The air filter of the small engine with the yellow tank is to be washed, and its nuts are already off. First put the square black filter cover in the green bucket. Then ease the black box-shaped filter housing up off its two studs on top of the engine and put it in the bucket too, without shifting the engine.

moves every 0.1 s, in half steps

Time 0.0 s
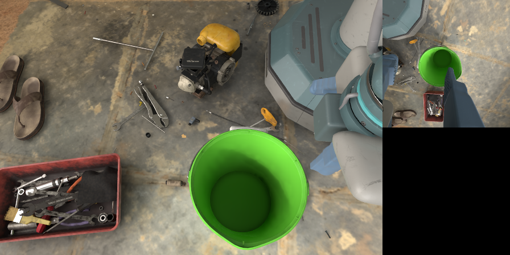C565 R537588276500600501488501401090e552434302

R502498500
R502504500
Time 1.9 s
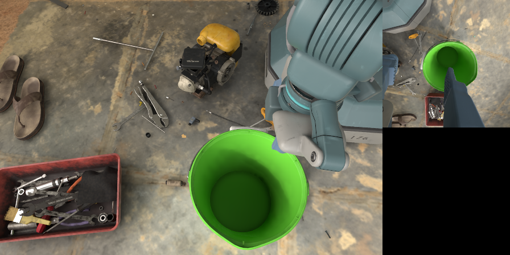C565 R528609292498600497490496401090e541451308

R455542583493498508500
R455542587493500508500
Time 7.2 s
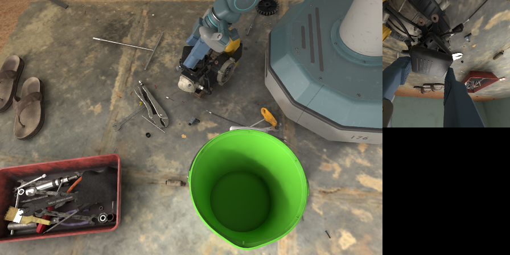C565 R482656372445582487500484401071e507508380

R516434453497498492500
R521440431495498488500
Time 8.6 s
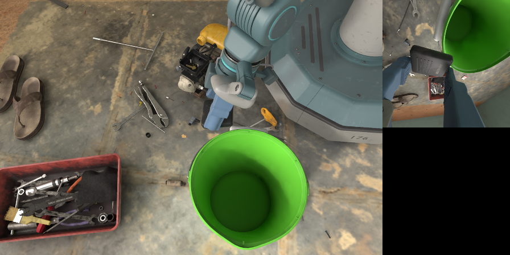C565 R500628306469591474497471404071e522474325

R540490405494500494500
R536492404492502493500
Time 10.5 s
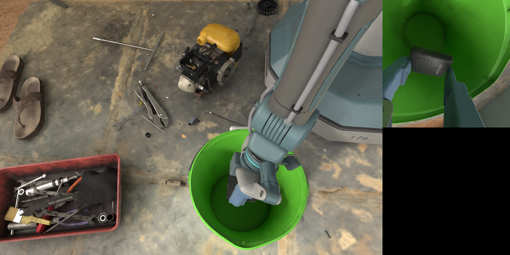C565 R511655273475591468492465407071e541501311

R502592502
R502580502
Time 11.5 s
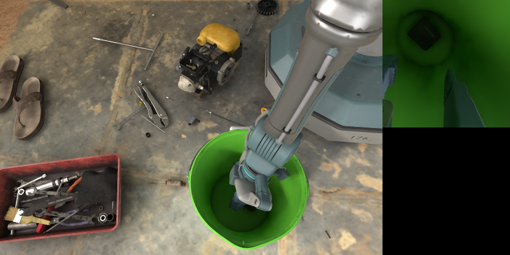C565 R512675274475591468492465407090e548526320

hold
hold
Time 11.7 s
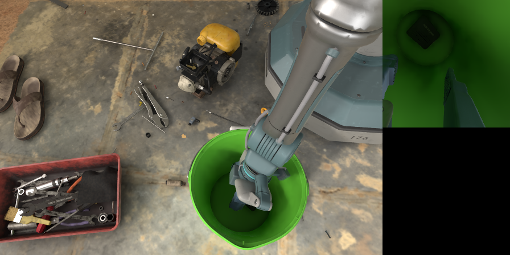C565 R512675274475591468492465407090e548526320

hold
hold
R500474500
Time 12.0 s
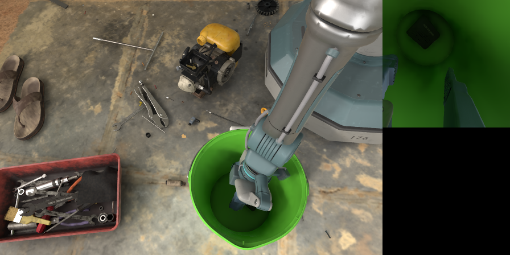C565 R512675274475591468492465407090e548526320

R500450500
R500424500
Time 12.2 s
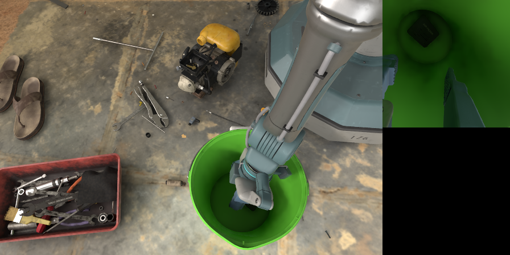C565 R511670273474591468492465407090e546520317

R500410502
R498398498
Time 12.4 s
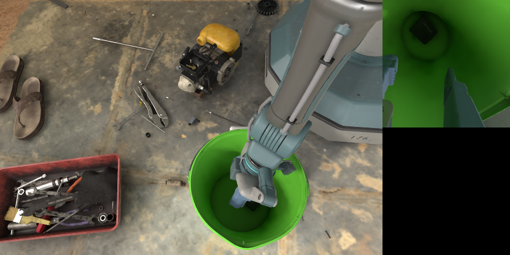C565 R511660274474591468492465407090e543509313

R500396500
R498394504500502500500
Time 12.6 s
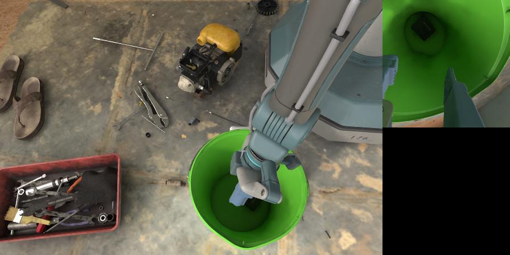C565 R511649274474591468492465407090e540497310

R493398511
R485414537504504500500
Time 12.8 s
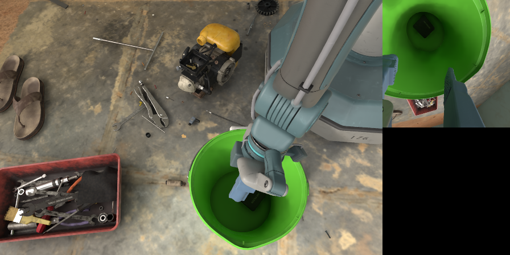C565 R511638275474591468492465407090e538486309

R477432564506508500500
R471460586506512502500
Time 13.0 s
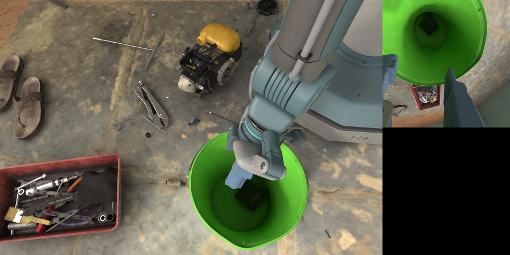C565 R508631281473592470489466406090e535478311

R466482596506514504500
R462498599508514505500
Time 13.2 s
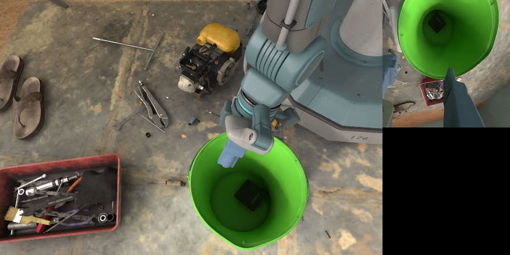C565 R505629292470592473485468406090e530475315

R456504597508514507500
R458510599508514507500
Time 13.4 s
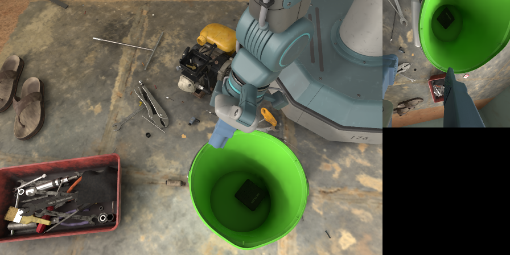C565 R500629302467592477481470407090e525475320

R460512599506516506500
R464516598508516507500
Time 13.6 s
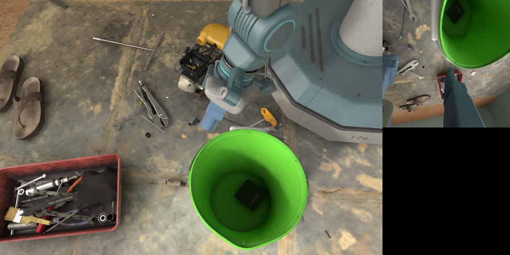C565 R496631313464591481476471407090e520477326

R466520598509514509500
R468524598509514509500
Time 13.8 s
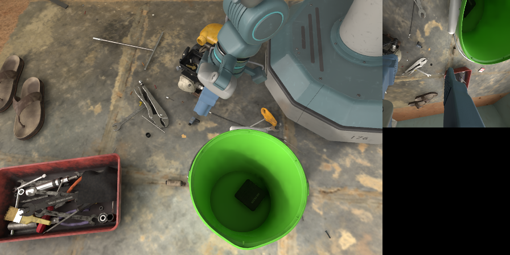C565 R492633323461591486472474408090e517480332

R472526600507516509500
R474530598509516509500
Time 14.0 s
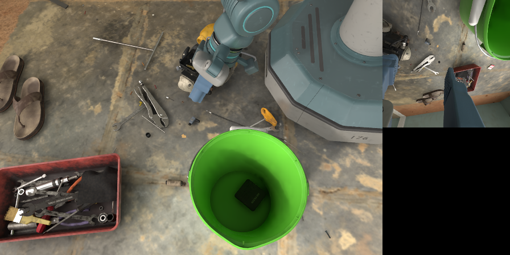C565 R489636334458590490468475409090e513483339

R476532596509514509500
R474534596509514509500
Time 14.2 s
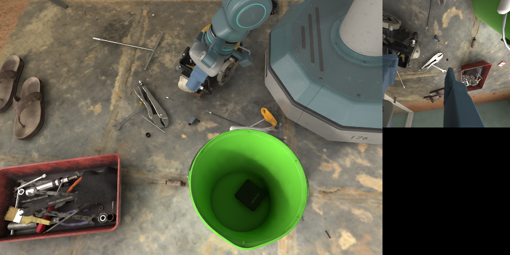C565 R486640344455589495464477410090e511488345

R474536596509514511500
R471538592511514513500
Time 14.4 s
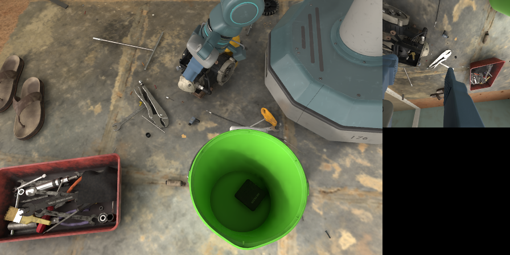C565 R484644355452588501460479411090e509493353

R471538588511514513500
R474532576509514511500
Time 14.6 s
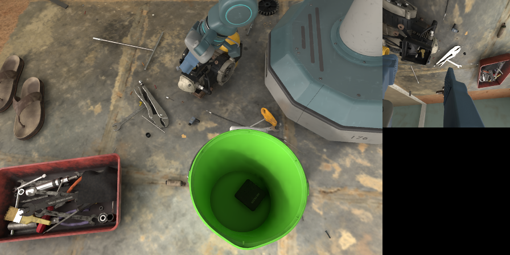C565 R480649364448585507456480412090e508499359

R479524563507512511500
R484514545505508508500
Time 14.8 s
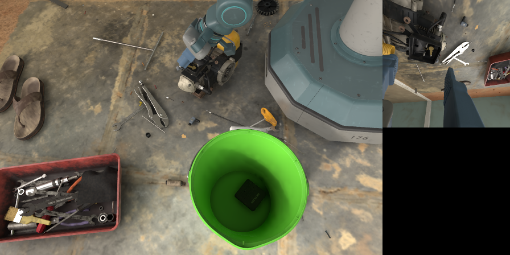C565 R478652372446583511453481414090e508504363

R492508527504504506500
R495504514
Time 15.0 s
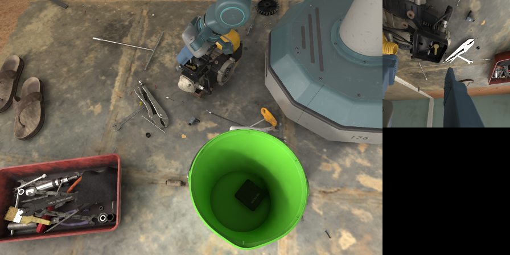C565 R477653375444582513452481414090e509506366

R500500504
hold
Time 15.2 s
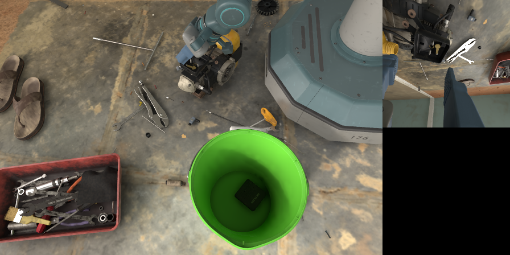C565 R477654376444582513452481414090e509506366

hold
hold
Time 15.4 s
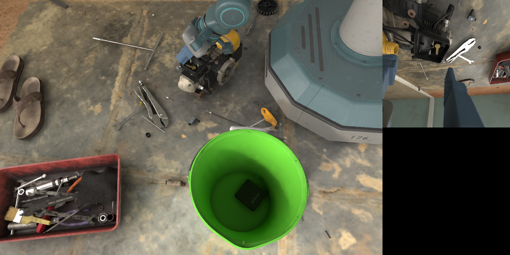C565 R477654375444582513452481414090e509506366

R494510506500502500500
R485524513500506500500
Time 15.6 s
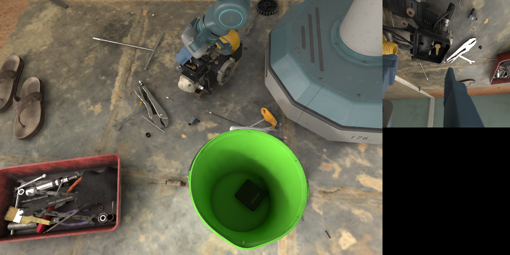C565 R476655376444582514451481415090e509507366

R483532515500506500500
R485532515500504500500
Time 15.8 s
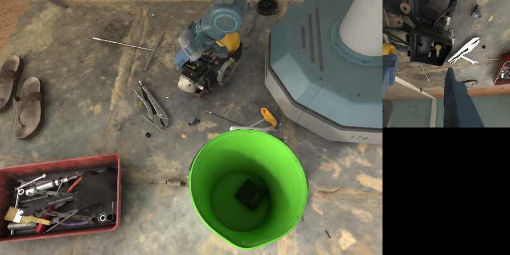C565 R474659378444582515449481416090e510511368

R489528511
R495522508500502500500
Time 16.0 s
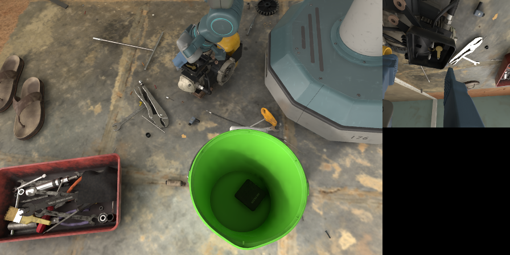C565 R472663379445582516449481416090e511514369

R502516504
R502510504
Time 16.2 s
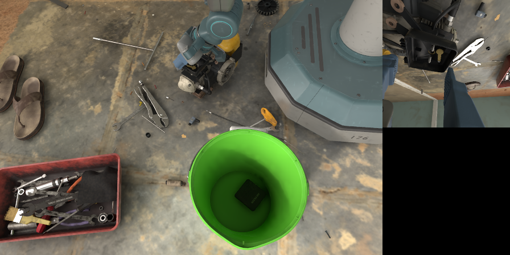C565 R473664379445582516448482416090e512516370

R502504502
R502500502
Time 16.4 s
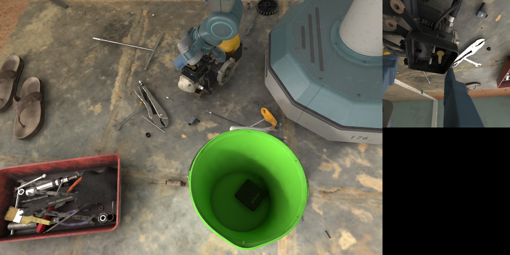C565 R473665380445582516448482416090e513517370

hold
R502498500500500500477
hold
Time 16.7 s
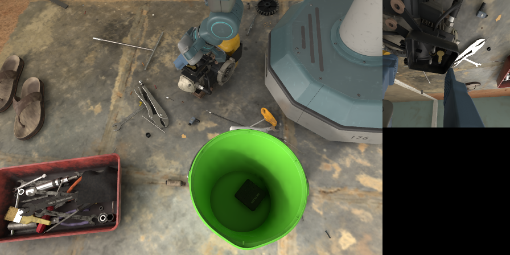C565 R473665380445582516448482416089e513517370

hold
hold
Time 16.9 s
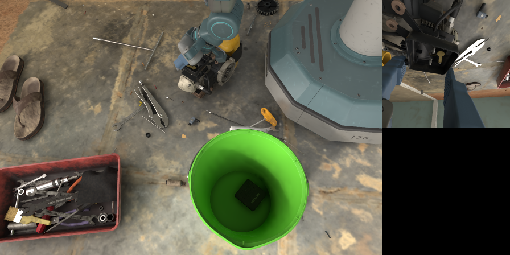C565 R473665380445582516448482416078e513518370

hold
hold
R500488500
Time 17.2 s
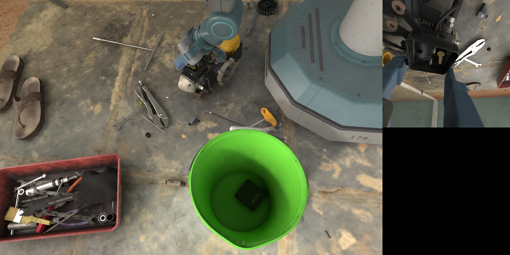C565 R473665380445582516448482416078e513518370

R500478500
R500472500
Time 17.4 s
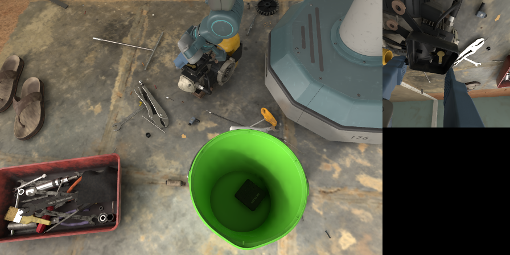C565 R473663380445582516448482416078e512515370

R500472500
R500468498
